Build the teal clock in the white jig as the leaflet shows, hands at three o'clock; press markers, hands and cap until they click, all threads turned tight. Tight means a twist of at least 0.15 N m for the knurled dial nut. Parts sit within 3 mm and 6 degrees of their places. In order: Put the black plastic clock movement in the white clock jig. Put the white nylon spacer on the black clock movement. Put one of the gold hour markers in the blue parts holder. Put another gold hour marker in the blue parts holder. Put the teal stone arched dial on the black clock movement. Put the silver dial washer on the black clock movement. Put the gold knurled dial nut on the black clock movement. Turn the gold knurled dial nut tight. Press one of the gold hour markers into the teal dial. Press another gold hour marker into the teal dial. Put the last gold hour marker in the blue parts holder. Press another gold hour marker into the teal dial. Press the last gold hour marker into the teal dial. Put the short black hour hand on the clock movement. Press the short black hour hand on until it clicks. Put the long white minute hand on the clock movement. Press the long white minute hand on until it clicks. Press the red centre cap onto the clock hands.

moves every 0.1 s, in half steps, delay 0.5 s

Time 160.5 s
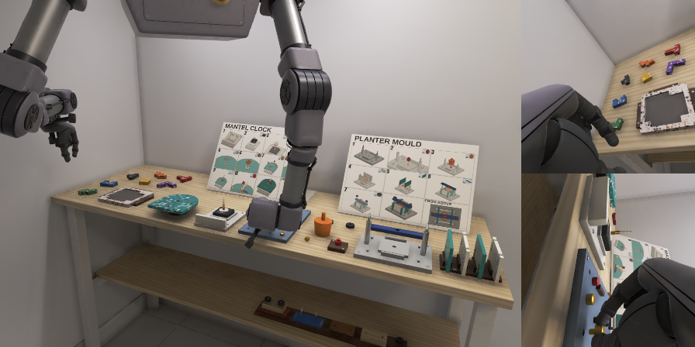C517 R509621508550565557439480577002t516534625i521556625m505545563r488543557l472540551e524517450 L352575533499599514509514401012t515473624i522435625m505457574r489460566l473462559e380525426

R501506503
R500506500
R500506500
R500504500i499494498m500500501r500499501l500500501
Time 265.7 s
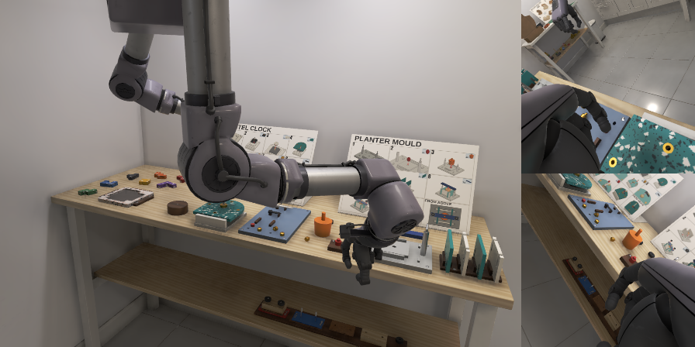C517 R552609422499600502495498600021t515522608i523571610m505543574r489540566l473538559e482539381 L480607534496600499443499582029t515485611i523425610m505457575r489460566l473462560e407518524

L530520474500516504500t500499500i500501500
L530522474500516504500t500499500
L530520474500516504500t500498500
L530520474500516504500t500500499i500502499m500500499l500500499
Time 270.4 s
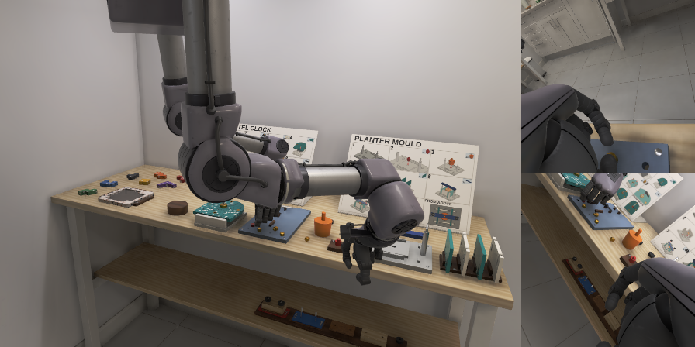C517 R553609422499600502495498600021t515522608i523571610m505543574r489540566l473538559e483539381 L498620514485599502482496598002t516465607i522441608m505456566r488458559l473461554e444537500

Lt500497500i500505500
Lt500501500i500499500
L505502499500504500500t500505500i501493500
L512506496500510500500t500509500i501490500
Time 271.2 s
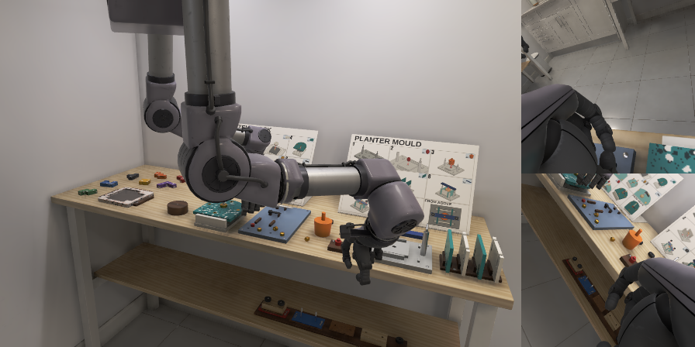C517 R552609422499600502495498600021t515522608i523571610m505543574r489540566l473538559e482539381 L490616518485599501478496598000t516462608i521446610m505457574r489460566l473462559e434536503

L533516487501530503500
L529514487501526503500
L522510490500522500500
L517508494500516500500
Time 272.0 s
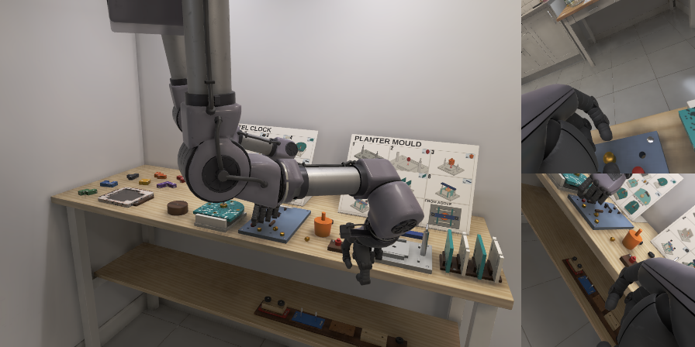C517 R552609422499600502495498600021t515522608i523571610m505543574r489540566l473538559e482539381 L502622514486599506514496599013t516473608i523434610m505457574r489460566l473462559e457537496

L496522491
L498520492
L499516497
L498514499
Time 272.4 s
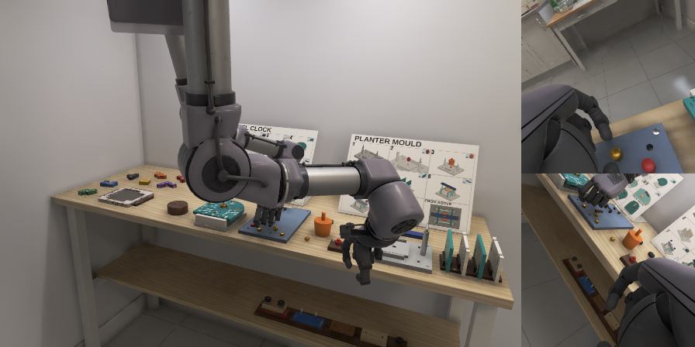C517 R552609422499600502495498600021t515522608i523571610m505543574r489540566l473538559e482539381 L503623513486599506519496598013t516473608i523434610m505457574r489460566l473462559e460536496

L500512500
L500508500
hold
Li500499501
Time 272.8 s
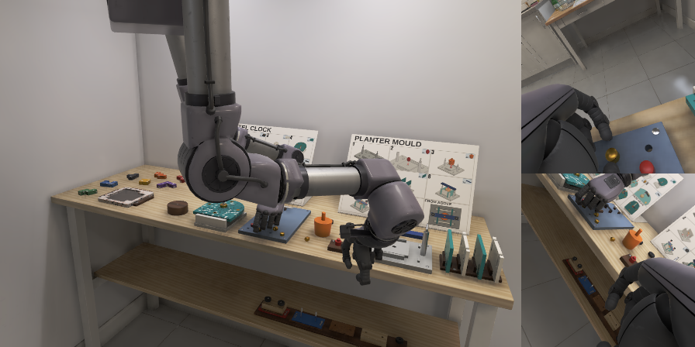C517 R552609422499600502495498600021t515522608i523571610m505543574r489540566l473538559e482539381 L502627512485599507518496598013t516473608i523434610m505457574r489460566l473462559e462536495

Lt499500501
Lt499498500i500500501
Lt499495500i499504501
Li500504501
hold
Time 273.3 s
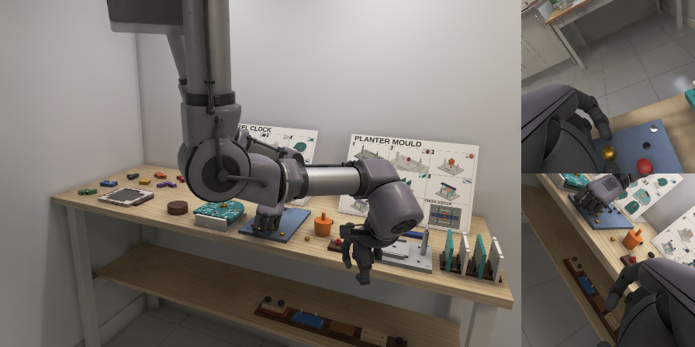C517 R552609422499600502495498600021t515522608i523571610m505543574r489540566l473538559e482539381 L502628512486599507518496598012t516472608i523434608m505457574r489460566l473462559e463536496

Li500504501
hold
Lt500503501i500504501
Li500504501
Li500504501
Li500504501
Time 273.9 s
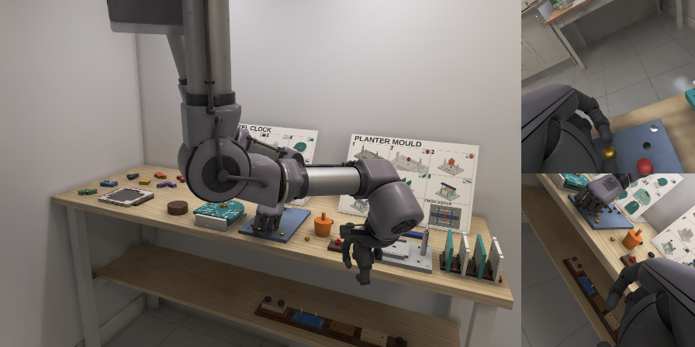C517 R552609422499600502495498600021t515522608i523571610m505543574r489540566l473538559e482539381 L502628512486599507518496598006t515469608i522438609m505457574r489460566l473462559e463536496

Li500504501
Lt500498500i500499500
Lt500495499i500501499m500500499r500500498l500500499
Lt501494499i500502499m500500497r500500497l500500497
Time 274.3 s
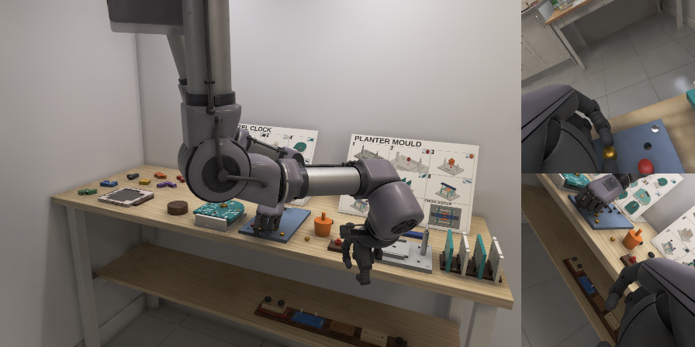C517 R552609422499600502495498600021t515522608i523571610m505543574r489540566l473538559e482539381 L503628512486599506518496598005t516470608i522443609m505457574r489460566l473462559e463536496

hold
Lm500500497r500500497
Lt500497499m500500497r500500497l500500498
hold
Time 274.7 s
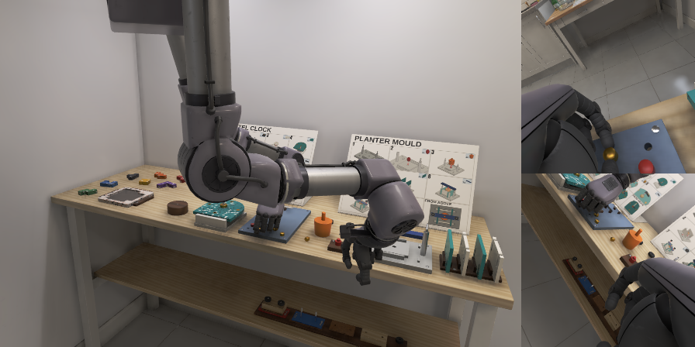C517 R552609422499600502495498600021t515522608i523571610m505543574r489540566l473538559e482539381 L503628512486599507518496598004t516469608i522444608m505457574r489460565l473462559e463536496

Lm500500497r500500497l500500498
Lt501496499i500504499m500500497l500500498
Lt501494498i500505498m500500497r500499497l500499498
Lm500500497l500499498
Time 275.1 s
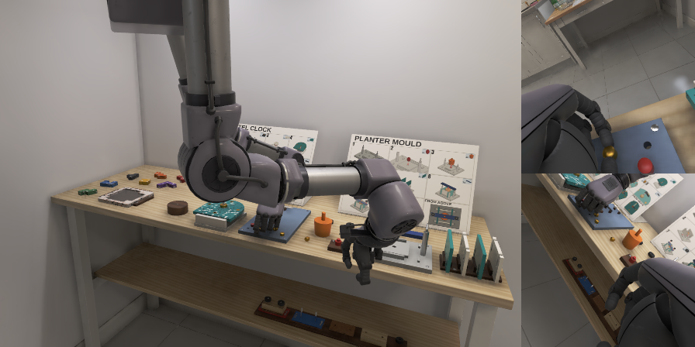C517 R552609422499600502495498600021t515522608i523571610m505543574r489540566l473538559e482539381 L503628512486599507518496598003t516468608i522444609m505457570r489460562l473462556e463536496

L499502502i500506498m500500497r500499498l500499498
Lm500499498r500499498l500499498
L499498502m500499498
L499494502m500499499r500499499l500499499
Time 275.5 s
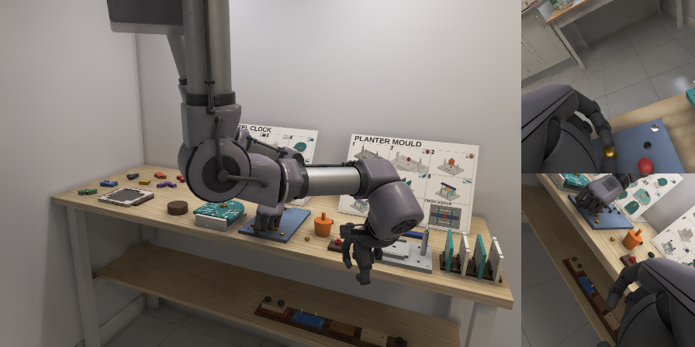C517 R552609422499600502495498600021t515522608i523571610m505543574r489540566l473538559e482539381 L503628512486599507518496598003t515468608i522444608m505457567r488459559l473462554e463536496

L497490501m500499499
L500490500t501497499i500503498
L500490500t501498500m500500502r500500501l500501501
L500490500m500501503r500501502l500501502
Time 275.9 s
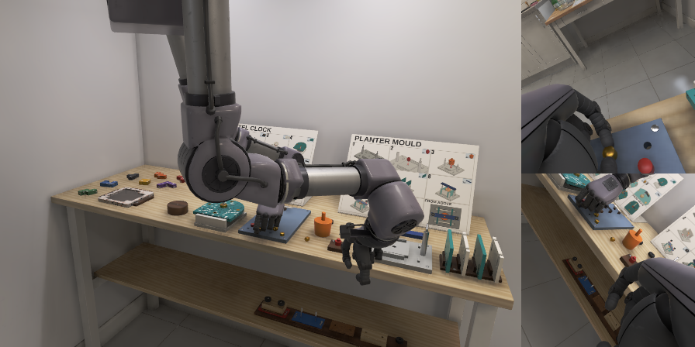C517 R552609422499600502495498600021t515522608i523571610m505543574r489540566l473538559e482539381 L503628512486599507518496598003t515467608i522444609m505456564r488458556l472460551e463536496

Lr500501503
L500498500t501497499l500500502
hold
hold
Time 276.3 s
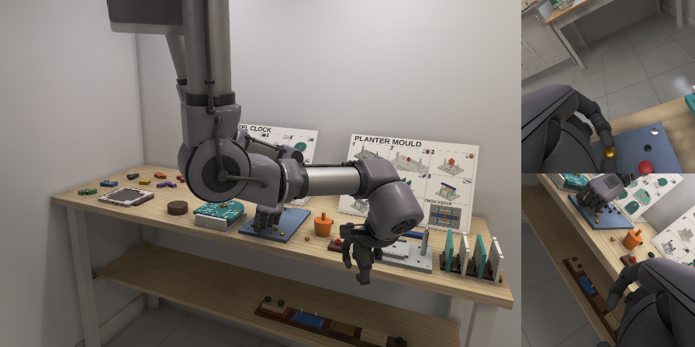C517 R552609422499600502495498600021t515522608i523571610m505543574r489540566l473538559e482539381 L503626512486599507518496598003t515468608i522444609m505455563r488457556l472460551e461536495

L500492500
L498480499
L491470504500496500500
L480464509500492500500
L457468521499482502500i500503499m500500501
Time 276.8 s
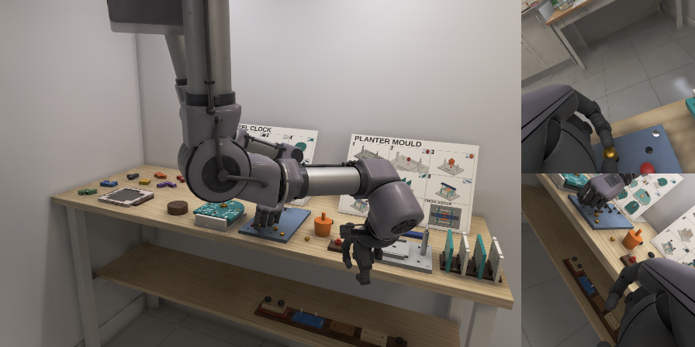C517 R552609422499600502495498600021t515522608i523571610m505543574r489540566l473538559e482539381 L502625512486599507518496598003t515468608i522444609m505456566r488458559l472461554e460536495

L435476531498472503500t501496498
L419480538498468503500t501495498i500504498m500500499r500500499l500500499
L415482540499466502500i500505497m500499498r500499498l500500498
L415486540499464502500t501494498
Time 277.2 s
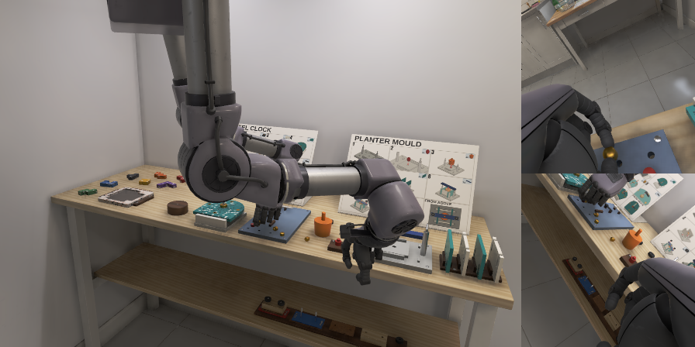C517 R552609422499600502495498600021t515522608i523571610m505543574r489540566l473538559e482539381 L500619513486599507515495599003t515468608i522444609m505456566r488458559l472461554e454537495

L418490539496466502500i499506497m500499498r500499498l500499498
L427500536496470502500
L441512528499476502500t502493498i500507497
L462522517500484500500t502494498i500506497m500500499
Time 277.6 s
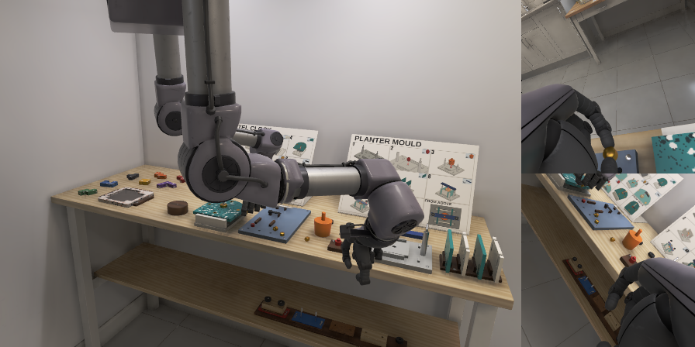C517 R552609422499600502495498600021t515522608i523571610m505543574r489540566l473538559e483539381 L487615519483598503496496600003t515468608i522444609m505456566r488458558l472461553e433535504

L479524508498490499500t501496499i499504498
L492516505t501497499m500501501r500501501l500501501
Lm500501503r500501502l500501502
hold
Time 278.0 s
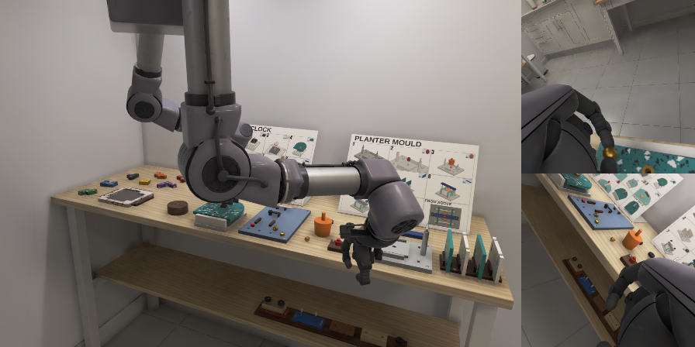C517 R552609423499600502495498600021t515522608i523571610m505543574r489540566l473538559e482539381 L470613527481598498473497596003t515467608i522444609m505455563r488457556l472460551e416527515

Lm500500502r500500502
Lt501496499l500500501
L500504500501500498500t501495498
L500508500i500505497m500500499r500500499l500500499
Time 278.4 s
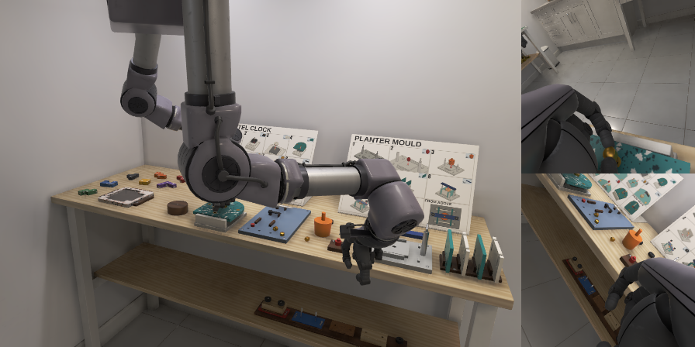C517 R552609422499600502495498600021t515522608i523571610m505543574r489540566l473538559e482539381 L466617528481598496467498594003t515468608i522444610m505456564r488458557l472460552e415527516

L500510500499500497500
L500508500m500500498r500500498
L497506501
L496506500r500499499
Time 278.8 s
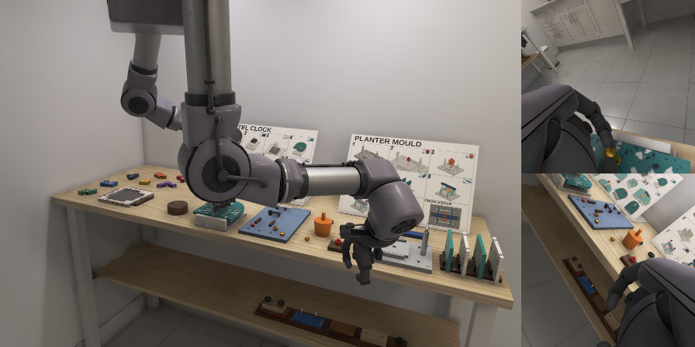C517 R552609422499600502495498600021t515522608i523571610m505543574r489540566l473538559e482539381 L467618528482598496467497594003t515468609i522444610m505456566r488458559l472461553e415527516

Lt502494498i500506497r500499499l500499499
L498504499t502493498i499507497m500499499
Lt502492497i499508496
Lt502491497
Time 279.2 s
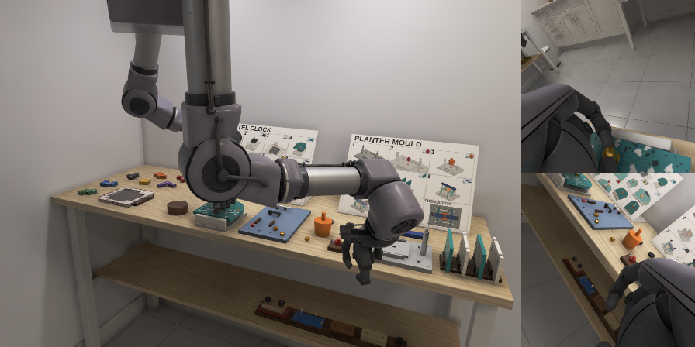C517 R552609422499600502495498600021t515522608i523571610m505543574r489540566l473538559e482539381 L466619528483598496467498594002t515467608i522445609m505456564r488458557l472461552e416527516

Lt502489496i499510494
L496506500t503487495i499512493
L496508500
L497510498t504487494i499512493
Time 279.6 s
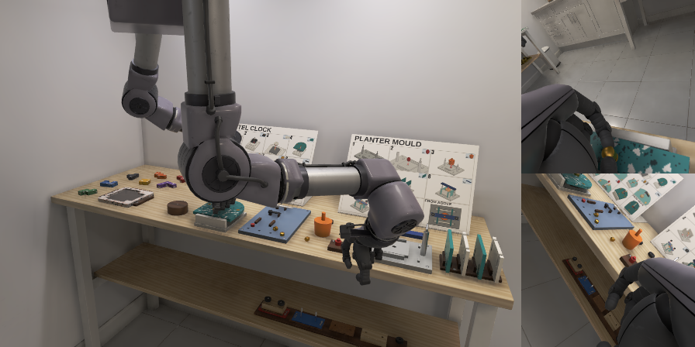C517 R552609422499600502495498600021t515522608i523571610m505543574r489540566l473538559e482539381 L466619528483598496467498594002t515467608i522445609m505455563r488457556l472460551e416527516

L495510497499500502500
hold
hold
L497510498501500503500t504485494i499513493
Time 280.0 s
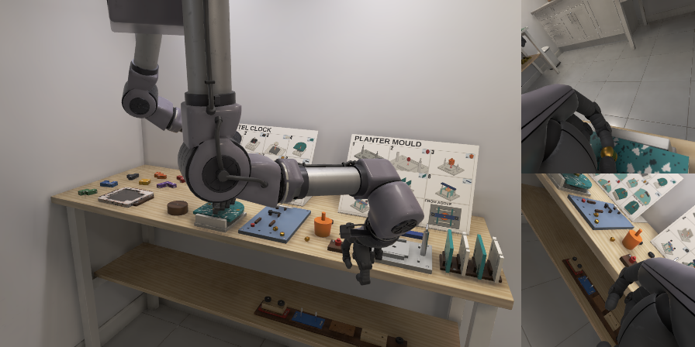C517 R552609422499600502495498600021t515522608i523571610m505543574r489540566l473538559e482539381 L466620528483598496467498594001t514466607i522446608m505455563r488457556l472460551e416527516

L497512498499500506500i499514492
L498512496498500508500t504484493
L498512496499500506500
L496512495500500504500
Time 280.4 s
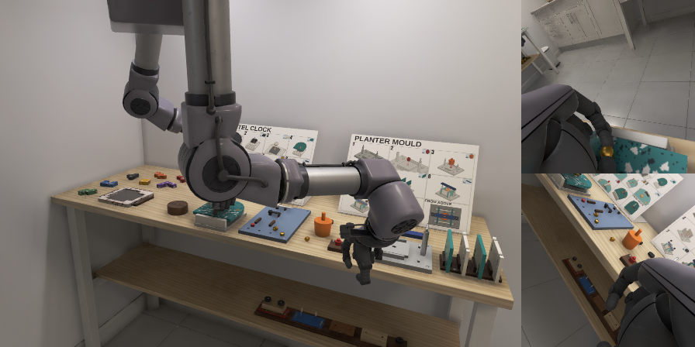C517 R552609423499600502495498600021t515522608i523571610m505543574r489540566l473538559e482539381 L466620528482598496467498594001t514466607i522446608m505455563r488457556l472460551e417527515

hold
hold
L497506498
L498502499t503488496i499511494
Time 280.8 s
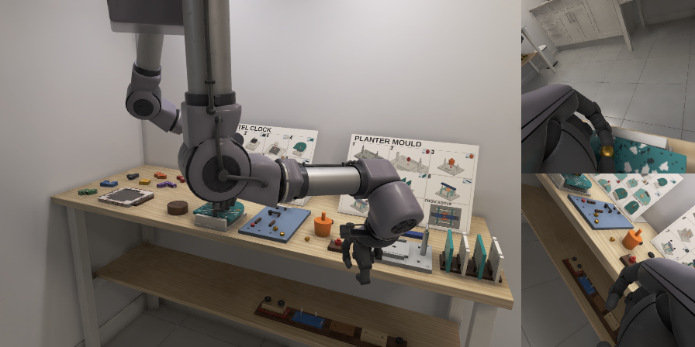C517 R552609423499600502495498600021t515522608i523571610m505543574r489540566l473538559e482539381 L466621528478598495467497594001t514466606i522446608m505455563r488457556l472460551e419528515

Lt501496499i500504498
Lt500500499i500500499
Lt501501499i500500499
Lt501501500
Lt501501500i500499500
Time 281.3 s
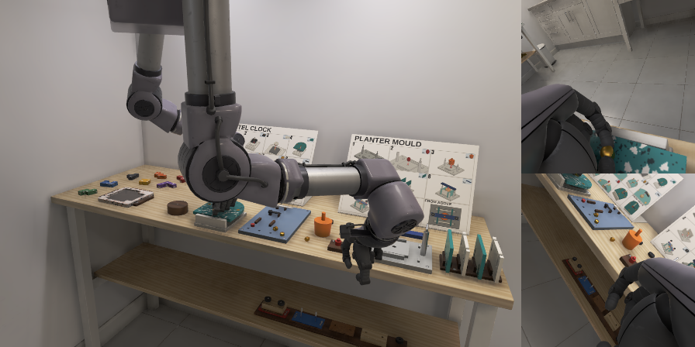C517 R552609422499600502495498600021t515522608i523571610m505543574r489540566l473538559e482539381 L466621528478597495467497594001t514466607i522446608m505455563r488457556l472460551e419529515

Lt500503501i500497500
Lt501507503i501492501m500501503r500501503l500501502
Lt502508503i501490502m500502507r500501505l500501504
L500502500t502508503i501490502m500502507r500501505l500501504
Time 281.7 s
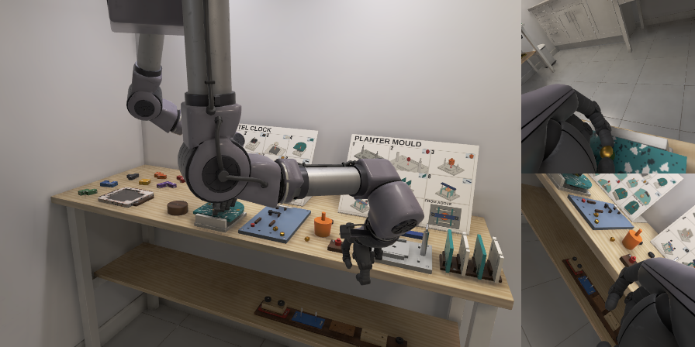C517 R552609422499600502495498600021t515522608i523571610m505543574r489540566l473538559e482539381 L466621528477597495467497594004t513468606i522444608m505455563r488457556l472460551e419529515

Lt502507502i501493501m500501507r500501505l500501505
Lt500503502i500497501m500500505r500502506l500502505
Lt500500501i500501500
Lt500493499i499507498m500499500r500501500l500501500
Lt501487496i499513495m500500497r500500497l500500497
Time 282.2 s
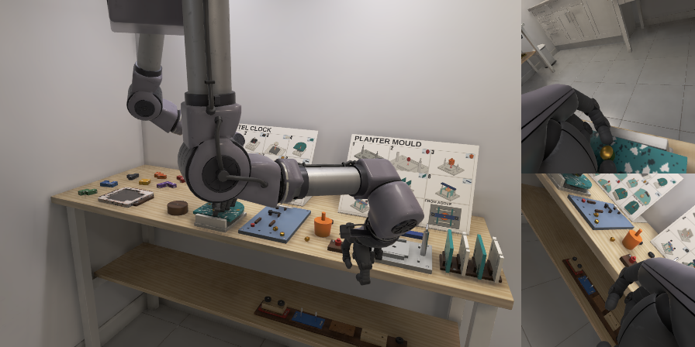C517 R552609422499600502495498600021t515522608i523571610m505543574r489540566l473538559e482539381 L466621528477597495467497594012t515473607i522436609m505456568r488458560l472461554e419529515

L499502497t501486495i499513494
L499492497t500491498i499507498m500500497r500500497l500500498
L500482500t499507503i501492504m500500503r500500503l500500503
L500480500t499508503i501490504
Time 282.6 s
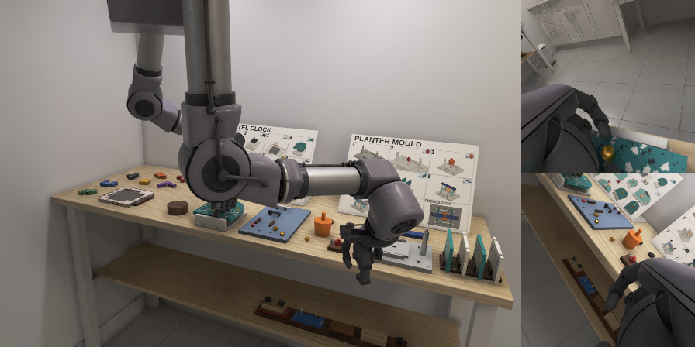C517 R552609422499600502495498600021t515522608i523571610m505543574r489540566l473538559e482539381 L466621529477597495467497595014t516474608i523435608m505457574r489460566l473463559e419529515

Lt500509502i501489504
Lt500503501i500497501
L500500500
Lt500495499i499505499
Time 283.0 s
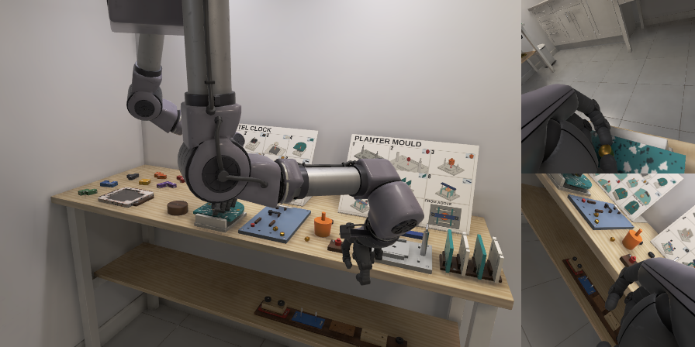C517 R552609422499600502495498600021t515522608i523571610m505543574r489540566l473538559e482539381 L466620528477597495467497594002t516466606i522442607m505456570r489460562l473462556e418528515

L501504503t500494499i499506499
L501508503
L497508501t500498500i499505500
L497506498i500505500
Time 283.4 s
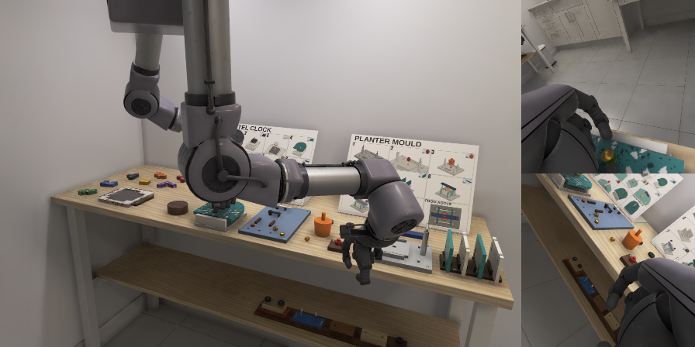C517 R552609422499600502495498600021t515522608i523571610m505543574r489540566l473538559e482539381 L466618528477597495467497594014t515474609i523433610m505457574r489460566l473462559e417527516

Lt500499500i500505500
Lt500497500i500505500
Lt500496500i500499500
Lt500499500i500497500
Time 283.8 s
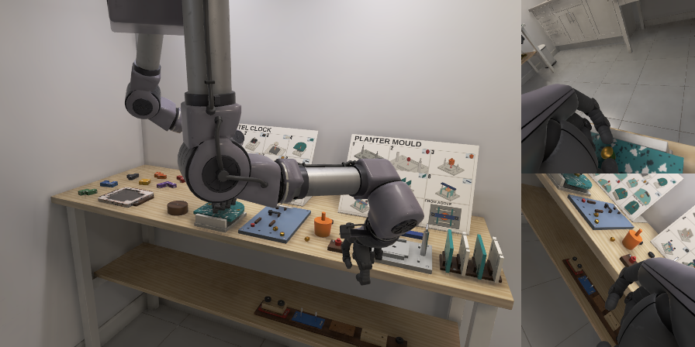C517 R552609422499600502495498600021t515522608i523571610m505543574r489540566l473538559e482539381 L466619529477597495467497594006t515468608i522439609m505457574r489460566l473462559e418528516

L502496501t500503500i501493500
L505488503t500509501i501490500
L505480503t500508500i501492500
L503476502t500505500i500496500
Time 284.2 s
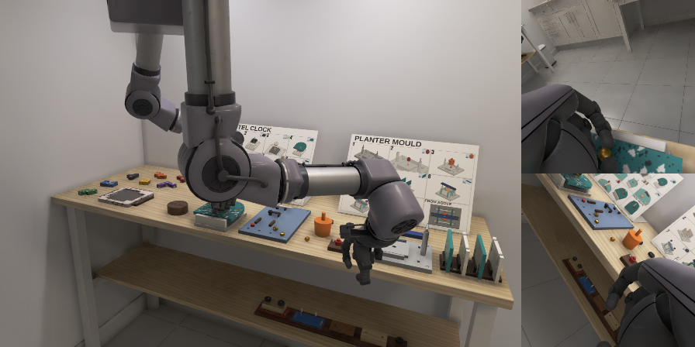C517 R552609422499600502495498600021t515522608i523571610m505543574r489540566l473538559e482539381 L465619528477597495467497594002t515467608i522444610m505457574r489460566l473462559e418528515

L500482500t500501499
hold
hold
L500498500
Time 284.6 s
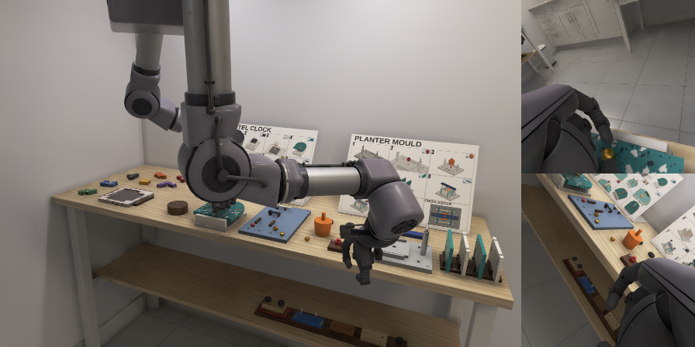C517 R552609422499600502495498600021t515522608i523571610m505543574r489540566l473538559e482539381 L466617529477597495467497594013t515473609i523434610m505457574r489460566l473462559e417527516

L500490500
L500482500
L500478500
L500478500
L498486499
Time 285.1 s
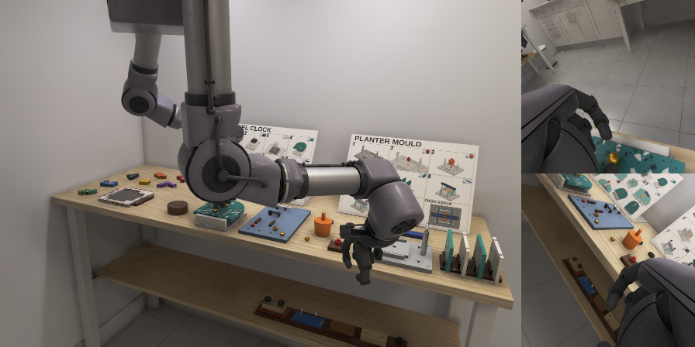C517 R552609422499600502495498600021t515522608i523571610m505543574r489540566l473538559e482539381 L466614529477597495467497594014t515474608i523433610m505457574r489460566l473462559e415526517

hold
hold
hold
Lt500500501i500499502m500500501
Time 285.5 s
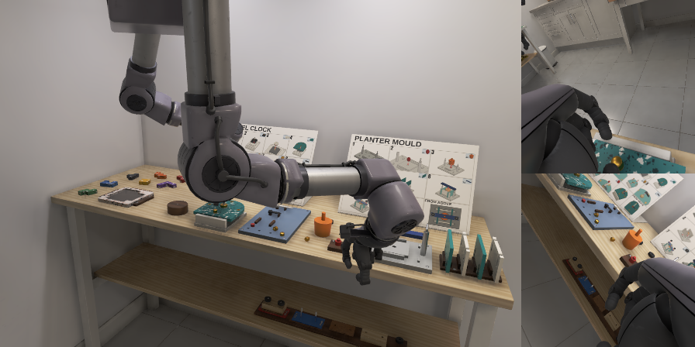C517 R552609422499600502495498600021t515522608i523571610m505543574r489540566l473538559e482539381 L466611529477597495467497594014t515474608i523433610m505457574r489460566l473462559e413524519

Lt500506508i501491510m500499512
Lt499519516i502477516m500486535
Lt500530515i503469513m500463547
Lt500530507i502473504m500442537
Li501487499m500455517
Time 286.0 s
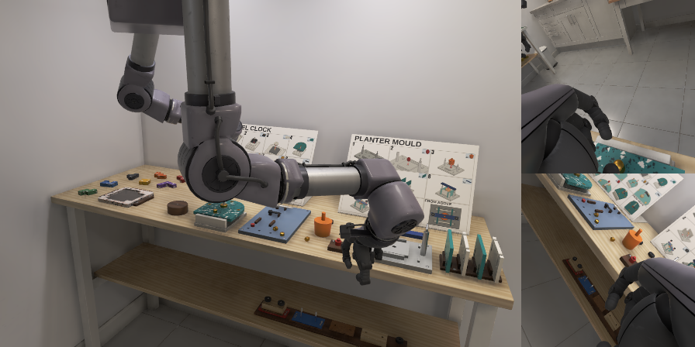C517 R552609422499600502495498600021t515522608i523571610m505543574r489540566l473538559e482539381 L466609529477597495467497594015t515474608i523433610m505457574r489460566l473462559e412524519

Lt500510498i501494498m500472502
Lm500488500
hold
Lm500497500
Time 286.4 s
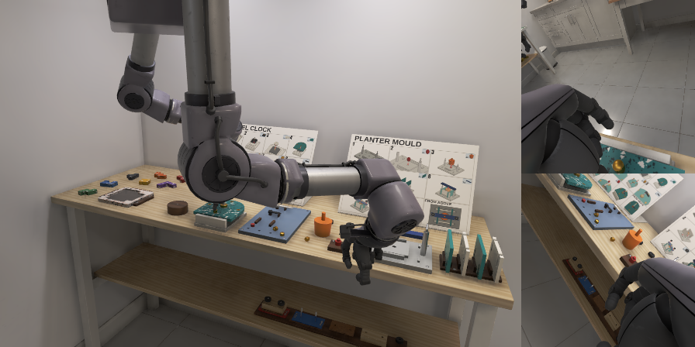C517 R552609422499600502495498600021t515522608i523571610m505543574r489540566l473538559e482539381 L466609529477597495467497594076t515503625i525400626m505424623r489460566l473462559e412524519

Lt500496501i500503500m500505499
Lt500492501i499507500m500509499
Lt500489501i499509500m500511500
L499500502499500497500t500489500i499507499m500511500
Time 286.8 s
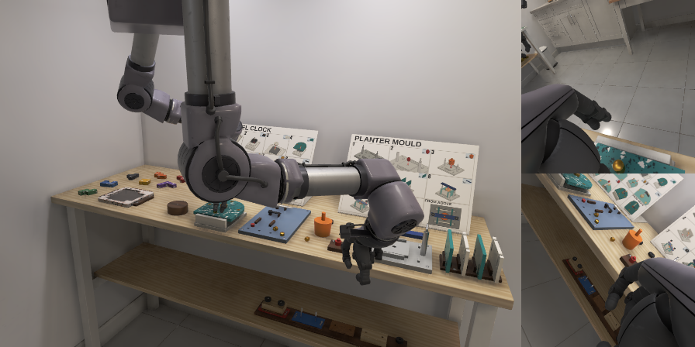C517 R552609422499600502495498600021t515522608i523571610m505543574r489540566l473538559e482539381 L466609529477597495467497594096t515512623i526396625m505394626r489460566l473462559e412524519

Lt500489500i499507499m500511500
L499500502501500498500t500489500i499508500m500511500
L500500500501502498500t500489500i499510500m500511500
L500500500499502497500t500489500i499511500m500511500
L500500500500500496500t500489500i499511500m500512500
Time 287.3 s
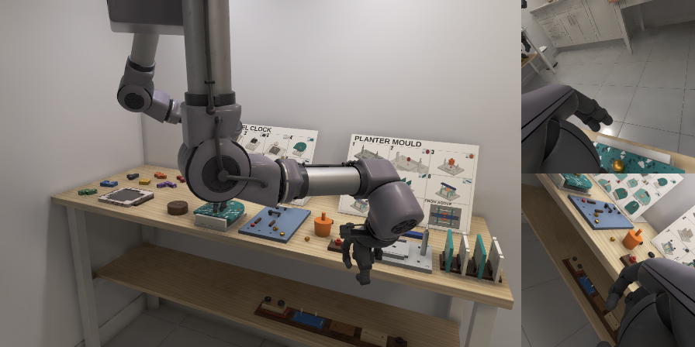C517 R552609422499600502495498600021t515522608i523571610m505543574r489540566l473538559e482539381 L466609529478597495467497594083t515503624i525406626m505404625r489460566l473462559e412523520

Lt500490500i499511500m500512500
L498500499501500498500t500490500i499511500m500511500
L498500499500502496500t500491500i499511500m500511500
Lt500491500i499511500m500505500
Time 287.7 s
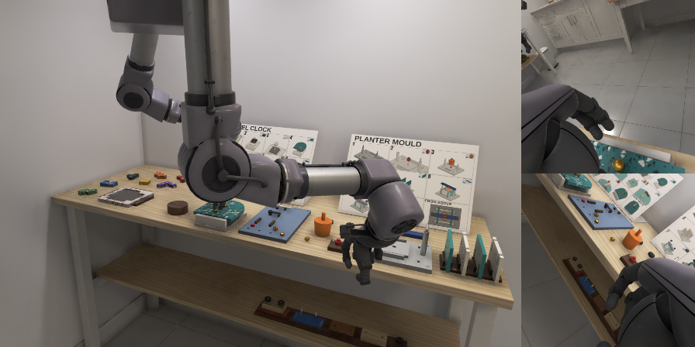C517 R552609422499600502495498600021t515522608i523571610m505543574r489540566l473538559e482539381 L466609529479598495468498595058t515489624i524416625m505417625r489460566l473462559e411523520

L500498500500500496500t500491500i499505500m500505500
L502498501500500496500t500497500i500505500m500504500
L498500499500502496500t500497500
L498500499502502497500t500498499i500503499
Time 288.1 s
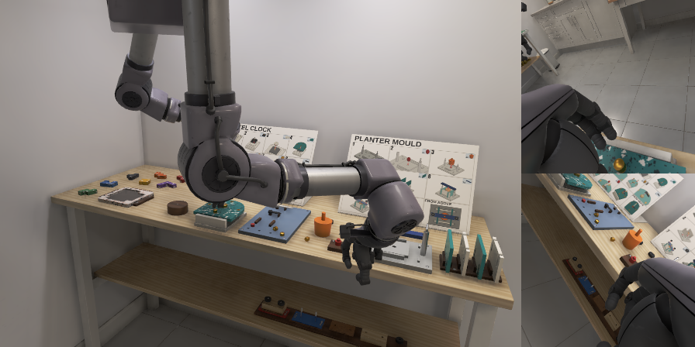C517 R552609422499600502495498600021t515522608i523571610m505543574r489540566l473538559e482539381 L466609529482598496468498595032t515477624i523430625m505432625r489460566l473462559e410522520

L497500501502502497500t501491497i500506498m500504498r500500498l500500498
L499500502500502496500t500498500i500500499m500501500r500500501l500500501
L500500500500500496500t500497500i500501500m500502500r500500499l500500499
L500500500500500496500t500495499i500502500m500503499r500499498l500500498
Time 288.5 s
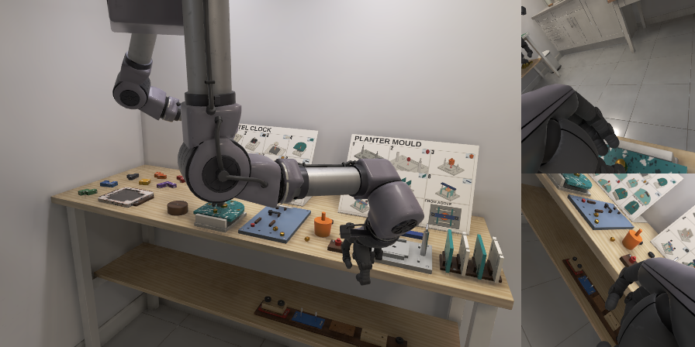C517 R552609422499600502495498600021t515522608i523571610m505543574r489540566l473538559e482539381 L466609529485599496469499595016t515469624i522438626m505439625r489460566l473462559e409521521

L497500501501502494500t501490497i500505499m500505498r500500497
L497500501501502494500t500503501i500498501m500497501r500500501l500500501
L498500499
L501500498500500496500
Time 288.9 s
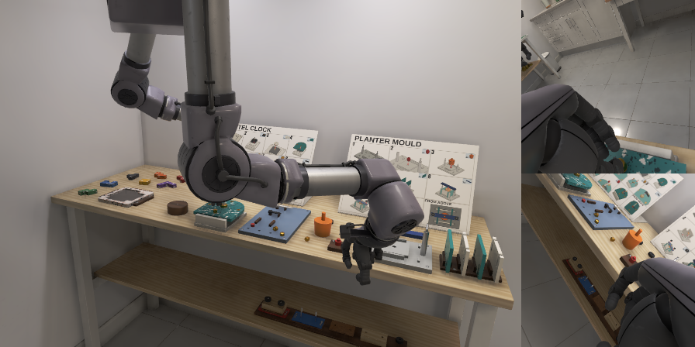C517 R552609422499600502495498600021t515522608i523571610m505543574r489540566l473538559e482539381 L466609529488599497470499595008t515464623i521442624m505441625r489460566l473462559e407521521

L500500500500502496500l500500501
L497500501500502496500i500499500
Lt500501500
L500500500502500497500
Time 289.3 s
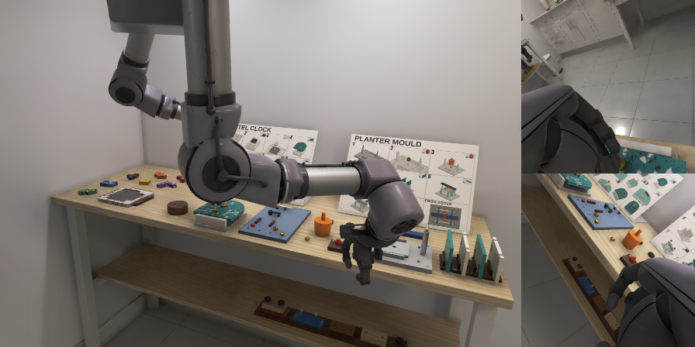C517 R552609422499600502495498600021t515522608i523571610m505543574r489540566l473538559e482539381 L465609529491600498471499596007t515463623i521442625m505441625r489460565l473462559e406519521

L500500500
L497500501499502497500
L499498502499502497500
L500500500499500497500
